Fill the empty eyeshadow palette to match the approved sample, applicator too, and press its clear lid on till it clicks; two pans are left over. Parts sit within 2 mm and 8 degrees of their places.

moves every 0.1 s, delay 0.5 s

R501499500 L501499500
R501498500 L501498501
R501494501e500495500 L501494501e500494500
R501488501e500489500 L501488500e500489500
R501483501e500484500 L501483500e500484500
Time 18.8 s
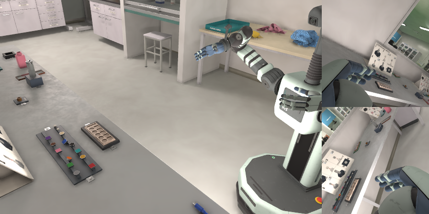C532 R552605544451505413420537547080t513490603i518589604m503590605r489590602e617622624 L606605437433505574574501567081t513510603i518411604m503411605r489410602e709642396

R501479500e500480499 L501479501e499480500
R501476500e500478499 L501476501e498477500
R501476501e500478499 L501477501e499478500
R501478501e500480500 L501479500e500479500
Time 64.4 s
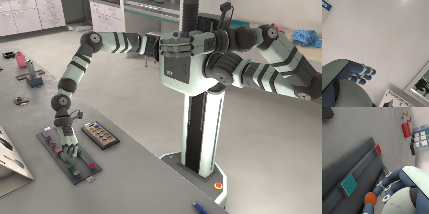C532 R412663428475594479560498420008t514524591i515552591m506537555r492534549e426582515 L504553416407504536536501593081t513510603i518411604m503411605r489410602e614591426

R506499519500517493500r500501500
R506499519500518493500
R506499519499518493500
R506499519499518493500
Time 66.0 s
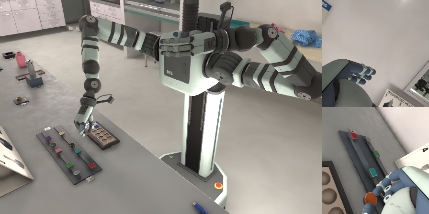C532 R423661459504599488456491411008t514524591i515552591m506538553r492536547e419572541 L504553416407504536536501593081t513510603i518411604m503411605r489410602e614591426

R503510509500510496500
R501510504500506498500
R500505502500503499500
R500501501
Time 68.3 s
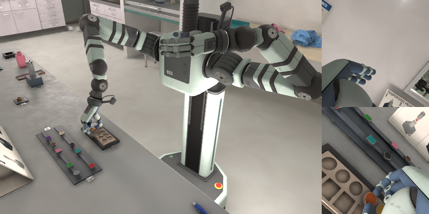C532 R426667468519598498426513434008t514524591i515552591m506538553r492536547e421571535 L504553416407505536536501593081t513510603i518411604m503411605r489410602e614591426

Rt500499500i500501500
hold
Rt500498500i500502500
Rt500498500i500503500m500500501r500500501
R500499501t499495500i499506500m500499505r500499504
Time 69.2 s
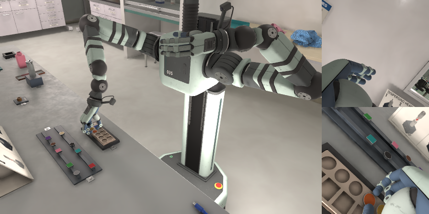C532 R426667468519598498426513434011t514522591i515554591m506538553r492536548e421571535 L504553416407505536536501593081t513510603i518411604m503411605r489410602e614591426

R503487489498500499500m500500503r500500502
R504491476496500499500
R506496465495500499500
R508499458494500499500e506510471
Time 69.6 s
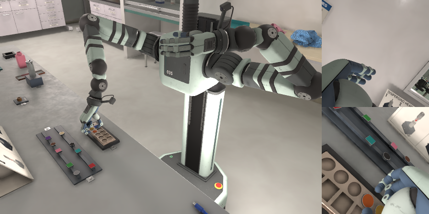C532 R426665468519598498426513434019t514517591i514561591m506537559r492534553e421570536 L504553416407505536536501593081t513510603i518411604m503411605r489410602e614591426

R509499455493500499500e507512470
R509500454493500499500e509512469
R509499454493501499500e511513469
R509500454493501499500
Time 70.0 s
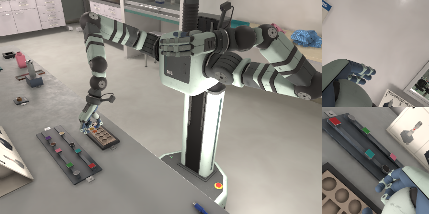C532 R428662458520598493426511434018t514518591i514561591m506537562r492534555e423569530 L504553416407505536536501593081t513510603i518411604m503411605r489410602e614591426

R509500456493500499500
R507500462494500500500
R506500469495500500500
R504503479496500500500
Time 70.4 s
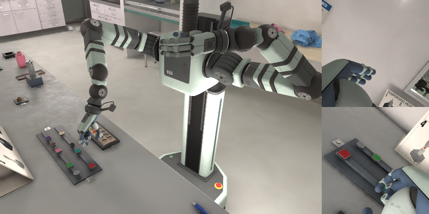C532 R432661438521596484426505433018t514518591i514561591m506537562r492534555e427574517 L504553416407505536536501593081t513510603i518411604m503411605r489410602e614591426

R502506489497500500500
R500504497
hold
R500499501
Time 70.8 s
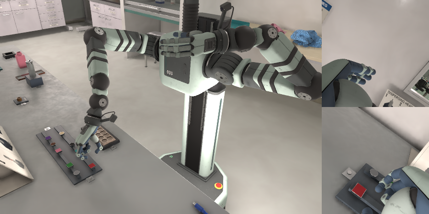C532 R435662420522595476426501433018t514518591i514561591m506537562r492534555e433579507 L504553416407504536536501593081t513510603i518411604m503411605r489410602e614591426

hold
R500500501t500502500i500498500
R500504501t501505500i501495500
R499508500
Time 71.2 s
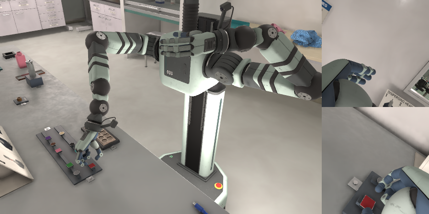C532 R436663417522594474426499433018t514518591i514561591m506537562r492534555e434581504 L504553416407505536536501593081t513510603i518411604m503411605r489410602e614591426

R499509499500501500500i500495500
R499508500i500495500
Rt500502499i500495500
Rt500502500i501495500
R500499501t499499500i500499500
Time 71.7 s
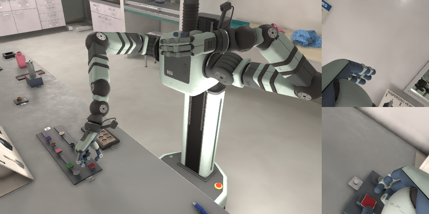C532 R435665416522594474426499433013t514521591i515557591m506537562r492534555e434583504 L504553416407504536536501593081t513510603i518411604m503411605r489410602e614591426

Rt500501499i501498499m500500499r500500499
Rt500503498i500497498m500500497r500500497
Rt500505498i500496498
Rm500500497
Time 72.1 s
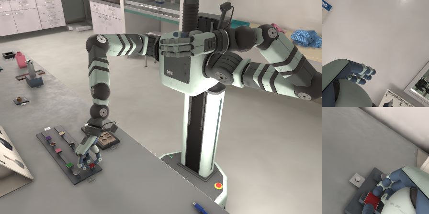C532 R435668416522594474425499434009t515523591i515552592m506537562r492534555e434584503 L504553416407505536536501593081t513510603i518411604m503411605r489410602e614591426

Rt500505498i501494498m500500497r500500498
R500498502t500503499i501496499r500500498
R500492503t500502499m500500497r500500498
R499485507m500500499r500501499
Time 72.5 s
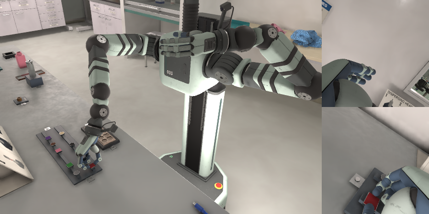C532 R435668416522594474425499434008t515524590i515552592m506537560r492534553e434584503 L504553416407504536536501593081t513510603i518411604m503411605r489410602e614591426

R499485522i500497498 L500499502
R498490537m500500501
R496495549
R496498555e477492541
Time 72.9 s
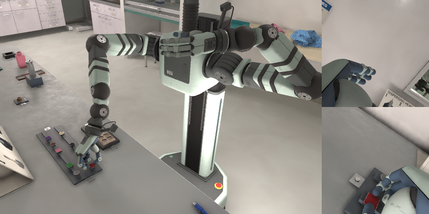C532 R435666416522594474425499434008t515524591i515552592m506537556r492534551e434583503 L504553416407505536536501593081t513510603i518411604m503411605r489410602e614591426

R496499557
R497499556
R497499556t501503498i501496498
R497500556i501495498m500500499r500500499
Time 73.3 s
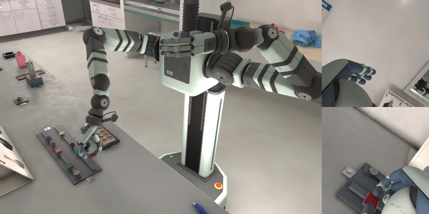C532 R434662430522594474425499434008t515524591i515552592m506537557r492535550e428576514 L504553416407504536536501593081t513510603i518411604m503411605r489410602e614591426

R497502550t500504498
R497504540t500503498m500500498
R498508525500500500500t499502499i500496499
R500511511m499500500
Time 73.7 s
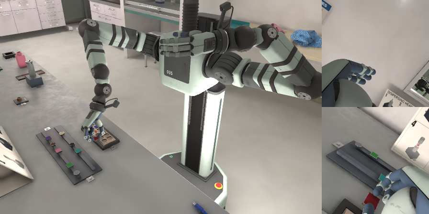C532 R433662454522594474425499434008t515524591i515552592m506537557r492535550e420574534 L504553416407504536536501593081t513510603i518411604m503411605r489410602e614591426

R501509503m500500501r500500501
Rm500500502
R500500501
hold
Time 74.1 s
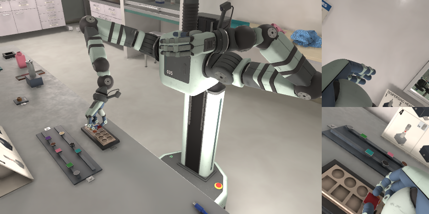C532 R431664471522594473425499434008t515524591i515552592m506537555r492535549e416576550 L504553416407505536536501593081t513510603i518411604m503411605r489410602e614591426

Rt500501499i501497498
R500501500t500501500i500499500
R500502500t500499500i500501500
hold
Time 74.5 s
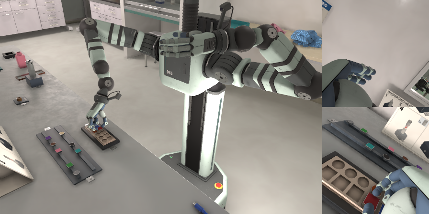C532 R431666472522594474425499434008t515524591i515552592m505537557r492535550e416578550 L504553416407505536536501593081t513510603i518411604m503411605r489410602e614591426

Rt500498500i500502500
Rt500498500i500503500
Rt499496500i499504500
R500499501t499494500i499508500m500500502r500499502
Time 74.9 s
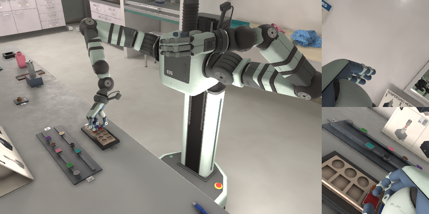C532 R431667471522594474425499434008t515524591i515552592m505537557r492535550e416578550 L504553416407505536536501593081t513510603i518411604m503411605r489410602e614591426

R500498501t499496500m500500504r500499503
R500495501i500506499r500499504
R500492500i500502499m500500503
R496489496i500500499r500500502
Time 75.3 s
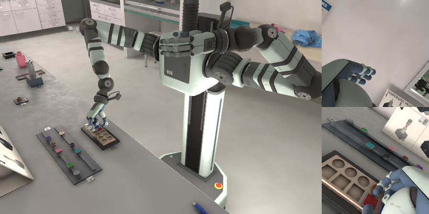C532 R431667472522594474425499434012t515521591i515555592m505537557r492535550e416578550 L504553416407505536536501593081t513510603i518411604m503411605r489410602e614591426

R490487490i500499500
R482491480m500500501r500500501
R474496471e500503484
R469499466t500501500
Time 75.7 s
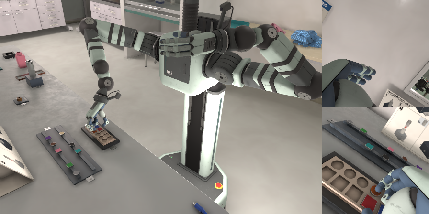C532 R431665471522594474425499434020t514517591i514562591m505537561r492534554e416577551 L504553416407505536536501593081t513510603i518411604m503411605r489410602e614591426

R468500465
R472500468499499500500
R477501474
R484503483
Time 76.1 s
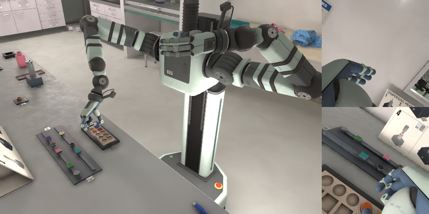C532 R424662463522594474425499434020t514517591i514562591m505537562r492534555e417575547 L504553416407505536536501593081t513510603i518411604m503411605r489410602e614591426

R490505491500500500500
R495503497
R499502500
hold
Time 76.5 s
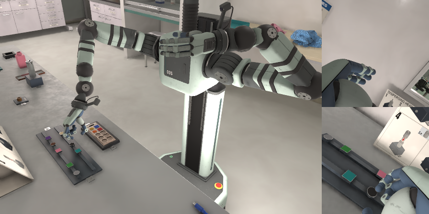C532 R411662449522594474426499433019t514518591i514562591m505537562r492534555e418578537 L504553416407505536536501593081t513510603i518411604m503411605r489410602e614591426

hold
R500503501t500501500i500498500
R500508501t500505500i500495500
R500509501
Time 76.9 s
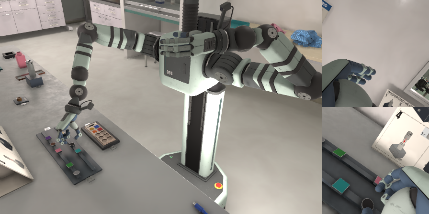C532 R409664446523594474426499433019t514518591i514562591m505537562r492534555e418579534 L504553416407505536536501593081t513510603i518411604m503411605r489410602e614591426

R500508501i501495500
Ri501495500
Rt501501499i501495500
Rt501502499i501495500
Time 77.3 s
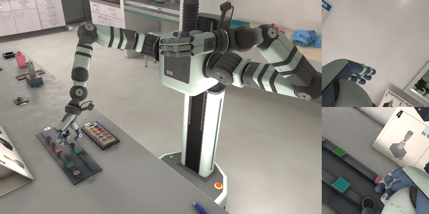C532 R409665446522594474426499433017t514519591i514560591m505537562r492534555e418580534 L504553416407505536536501593081t513510603i518411604m503411605r489410602e614591426

Rt500503500i500495500
Rt500501500i499500500
R500500501t500502499i500498499
Rt500504498i501496497m500500497r500500497
